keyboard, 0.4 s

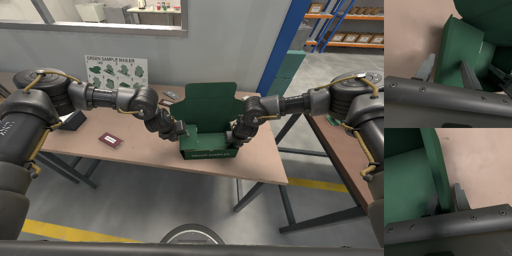R 208 588 422, 0 95 30, 100 -1 5, 26. L -50 521 416, 32 88 36, 93 -36 4, 52. Base. Head 1 48. Camera 610, 0 74 67, 100 0 0

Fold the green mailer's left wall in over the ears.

L> d27 f9 w1 k1 j18 x1
